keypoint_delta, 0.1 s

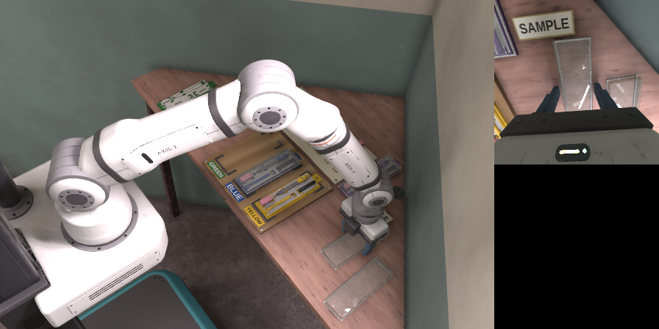R 266 1132 630, -1 100 0, 56 0 -83, 67. Base. Camera 1151, 0 80 61, 100 0 0

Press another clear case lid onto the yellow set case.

R500500500510500485490500515 B500500500
